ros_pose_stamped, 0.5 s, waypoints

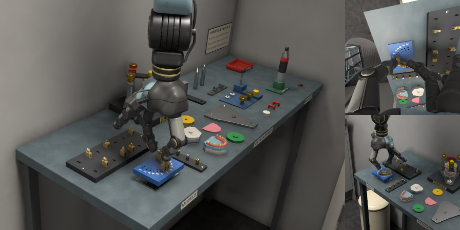R 487 329 86, 0 0 -100, 100 8 0, 23, tips 0 -24 176, 30 124 157, 0 22 178, -30 122 160. Camera -159 841 589, 68 -57 -45, -60 -79 9
pose: {position: {x: 0.4866, y: 0.3285, z: 0.0861}, orientation: {x: -0.679, y: -0.734, z: 0.001, w: 0.001}}
gripper: {position: 0.0231}
thumb: {thumb_x: 0.0000, thumb_y: -0.0243, thumb_z: 0.1758}
index: {index_x: 0.0303, index_y: 0.1240, index_z: 0.1573}
middle: {middle_x: 0.0000, middle_y: 0.0220, middle_z: 0.1783}
ring: {ring_x: -0.0303, ring_y: 0.1217, ring_z: 0.1597}

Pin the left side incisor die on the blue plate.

pose: {position: {x: 0.5739, y: 0.3526, z: 0.0810}, orientation: {x: -0.615, y: -0.789, z: 0.012, w: 0.005}}
thumb: {thumb_x: 0.0000, thumb_y: -0.0242, thumb_z: 0.1759}
index: {index_x: 0.0303, index_y: 0.1238, index_z: 0.1576}
middle: {middle_x: 0.0000, middle_y: 0.0219, middle_z: 0.1782}
ring: {ring_x: -0.0303, ring_y: 0.1246, ring_z: 0.1570}
